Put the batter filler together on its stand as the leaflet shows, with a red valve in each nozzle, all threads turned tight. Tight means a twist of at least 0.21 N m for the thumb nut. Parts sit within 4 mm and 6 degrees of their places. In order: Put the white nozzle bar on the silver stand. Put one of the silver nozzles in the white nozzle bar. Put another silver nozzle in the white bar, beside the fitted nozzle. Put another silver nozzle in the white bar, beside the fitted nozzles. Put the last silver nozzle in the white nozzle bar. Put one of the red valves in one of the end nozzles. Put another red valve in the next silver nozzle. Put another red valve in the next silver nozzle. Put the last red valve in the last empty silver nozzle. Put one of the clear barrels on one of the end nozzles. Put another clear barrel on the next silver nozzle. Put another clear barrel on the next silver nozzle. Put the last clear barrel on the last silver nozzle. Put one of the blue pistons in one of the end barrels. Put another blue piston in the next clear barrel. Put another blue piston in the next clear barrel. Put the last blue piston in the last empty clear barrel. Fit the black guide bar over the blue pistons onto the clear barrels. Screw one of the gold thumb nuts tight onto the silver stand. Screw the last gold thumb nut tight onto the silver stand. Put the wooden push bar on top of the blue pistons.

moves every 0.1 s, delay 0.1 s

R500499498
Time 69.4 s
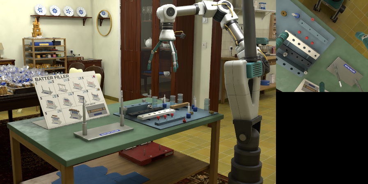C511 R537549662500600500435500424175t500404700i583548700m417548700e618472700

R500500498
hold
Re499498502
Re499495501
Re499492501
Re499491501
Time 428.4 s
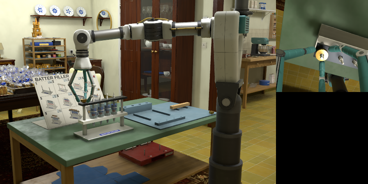C511 R434581611500600500583500556037t500476699i522512700m478512700e519499639

R501499499500427500500
R501499499500427500500
R501499499500427500500
R501499498500427500500
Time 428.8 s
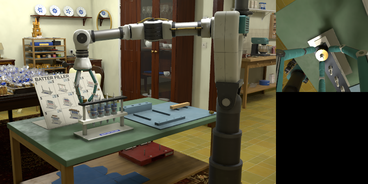C511 R434581611500600501518499598037t500476699i522512700m478512700e519499639

R501499498500427500500
R502499499500427500500
R502499499500427500500
R501499499500427500500
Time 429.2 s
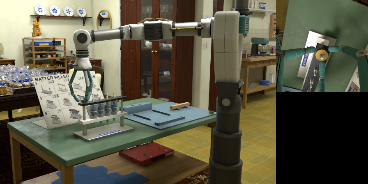C511 R434581611500600500443500582037t500476699i522512700m478512700e519499639

R501499499500430500500
R501499499500449500500
R501499499500470500500
hold
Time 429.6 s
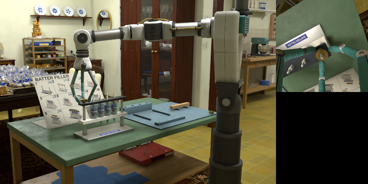C511 R434581611500600500402500522037t500476699i522512700m478512700e519499640

hold
hold
hold
Rt500502501i497498500m503499500
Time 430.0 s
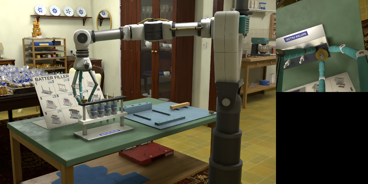C511 R434581611500600500401500511037t500476699i522512700m478512700e519499640

Rt500504501i495497500m504497500
Rt500505500i495497500m504497500
Rt500506500i495497500m504497500
Rt500502500i499500500m505498500
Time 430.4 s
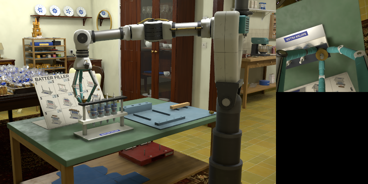C511 R434581611500600500401500511028t500479700i518510700m482510700e519499640

Ri498499499m501500499
Rt500508497i490495496m508495497
R501499498t500514495i482490493m515491494
R501499498500504500500i483491494
R501498498500522500500
R501498498500544500500i484490494m515491494
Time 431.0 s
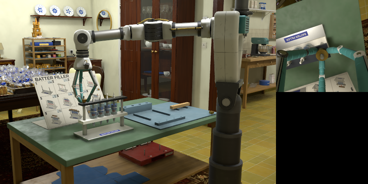C511 R434581611500600500401500513024t500482699i516509699m484509699e519499640

R501498499500562500500
R501498499500571500500
R501498499500574500500
R501498498500575500500
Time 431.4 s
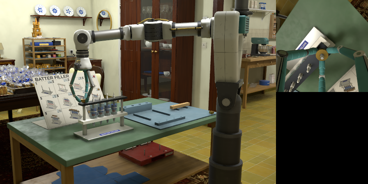C511 R434581611500600500428500569024t500482699i516509699m484509699e519499640

R501498498501575500500
R501498498501575500500e500496495
R501498499500575500500
R501498499500575500500
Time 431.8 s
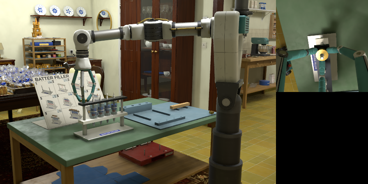C511 R434581611500600500501500600024t500482699i517509699m484509699e519499639

R501498499500575500500
R501499499500575500500
R501498499500575500500
R501498499500575500500i483491494m515490494
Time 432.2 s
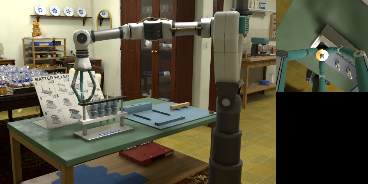C511 R434581611500600500573500568024t500482699i516509699m484510699e519498639

R501498499500575500500
R501498499500576500500
R501498499500576500500
R501498499500575500500
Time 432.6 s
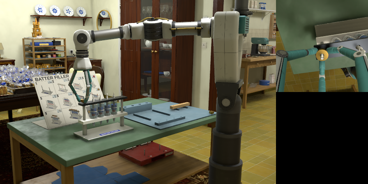C511 R434581611500600500600500493024t500482699i516510699m484509699e519498639

R501498499500575500500
R501498499500575499500
R501498499500575499500
R501499499500575500500t500513496i483489494m516489494
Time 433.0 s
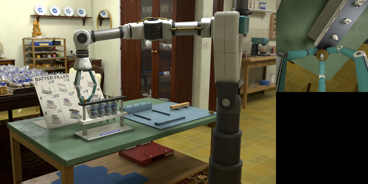C511 R434581611500600499563499423024t500482699i516510699m484509699e519498640

R502498498500575500500
R502498499500575500500i482490494
R501498499500575500500i481490493
R501499499500575500500
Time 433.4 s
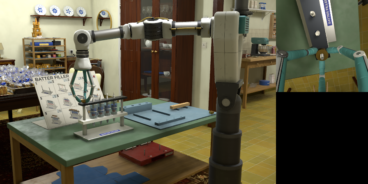C511 R434581611500600499487499401024t500482699i516509699m484509699e519497640

R501498498500576500500
R501498498500572500500t500514495m517488493
R501498499500553500500
Ri481489493m518488493
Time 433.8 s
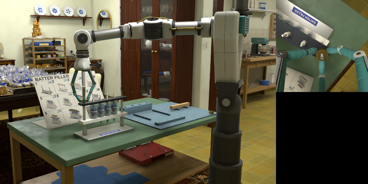C511 R434581611500600500420499440024t500482699i516509699m484509699e519497640

R501498499500513500500
hold
Rm518489493
hold
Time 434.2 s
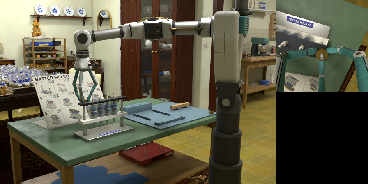C511 R434581611500600500411499455024t500482699i516509699m484509699e519497640

Rt500511497i485491495m513492495
Rt500504499i495497499m505497499
Rt500499500i501500500m499500500
Rt500499500i501501500
Rt500498500i501501500m498501500
Rt500498500i501501500m498501500
Rt500497500i503502500m497502500
hold
Rm498501500
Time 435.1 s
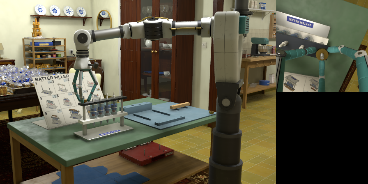C511 R434581611500600500411499455033t500477699i520512700m480511699e519497640

Rt500499500m499501500
R501499498500499500500t500499500
R501499498500494500500
R502499498500486500500
R502499498500468500500
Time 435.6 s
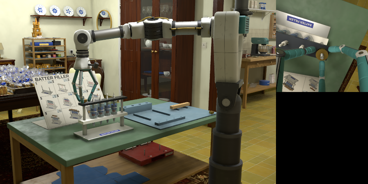C511 R434581611500600499412499452036t500476699i521512700m479512700e519497640

R502499498500450500500
R501499499500436500500
R501499499500430500500
R501499498501428500500
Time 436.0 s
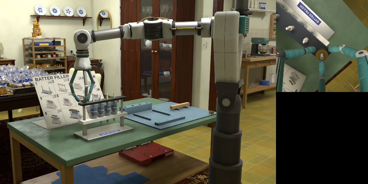C511 R434581611500600499447499415036t500475699i521512700m479512700e519497640

R501499498501427501500
R501499498500427501500
R501499499500427500500
R501499499500427500500
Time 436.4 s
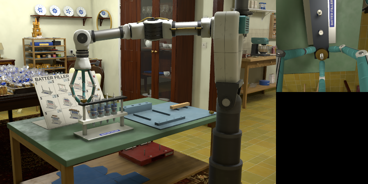C511 R434581611500600499524499403036t500475699i521512700m479512700e519498640

R501499498501427500500
R501499498500427500500
R501499498500427500500
R501499499500427500500
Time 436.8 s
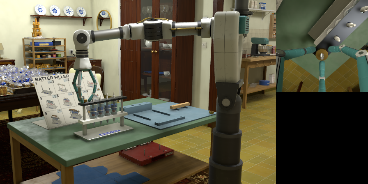C511 R434581611501600500586499449036t500475699i521512700m479512700e519498639

R501499499500426501500
R501499499500426501500
R501499499500426501500
R501499498500427500500
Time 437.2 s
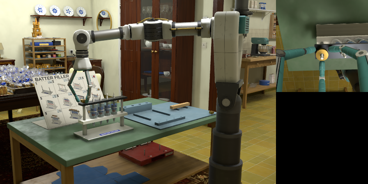C511 R434581611501600500597499526036t500475699i521512700m479512700e519499639

R501499498500427500500
R501498498500427500500
R502498499500427501500
R502499499500427501500
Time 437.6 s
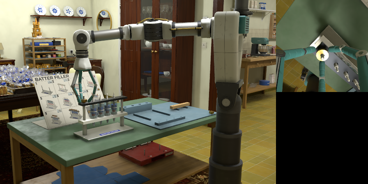C511 R434581611501600500549500587036t500475699i521512700m479512700e519499639

R501499499500427501500
R501499499500427500500
R501499499501427500500
R501499499501427500500
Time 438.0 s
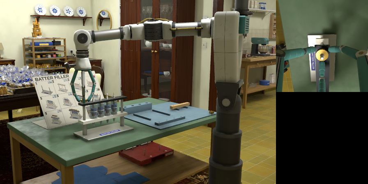C511 R434581611500600500473500596036t500475699i521512700m479512700e519499640

R501499498500427500500
R501499499500427500500
R501499499500430500500
R501499499500449500500
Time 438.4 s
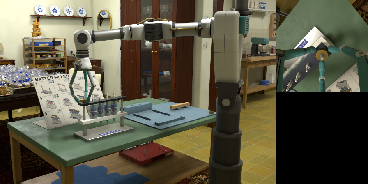C511 R434581611500600500412500548036t500475699i521512700m479512700e519499640

R501499499500470500500
hold
hold
hold
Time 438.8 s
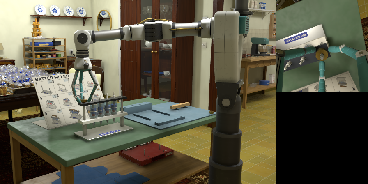C511 R434581611500600500401500515036t500475699i521512700m479512700e519499640

hold
Rt500502500i496498499m502499500
Rt500505500i495497499m504497500
Ri495497500
Rt500505500i496498500m504497500
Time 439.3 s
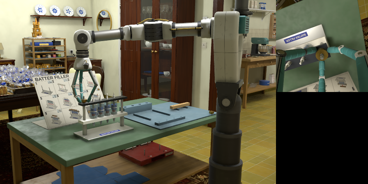C511 R434581611500600500401500514029t500479699i518510699m482510700e519500640

Rt500499500i501500500m505498500
Rt500505498i493496497m508496497
Rt500512496i485491494m515492494
Ri484491494
R502498498500504500500m513492495
R502498498500523500500i485492495
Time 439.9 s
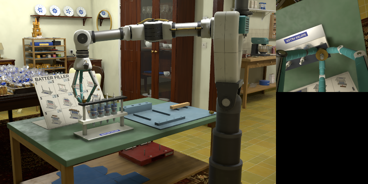C511 R434581611500600500401500514025t500481699i517509699m484510699e519500640

R501498498500545500500m513491495
R501498498500562500500
R501498498500570500500
R501499498500573500500
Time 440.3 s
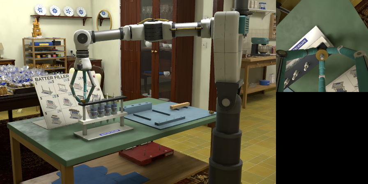C511 R434581611500600500418500557025t500481699i516510699m484509699e519499640

R501499498500575500500
R501498498500575500500e498497495
R501498498500575500500
R501498498500575500500t500511497i485491495m514490495
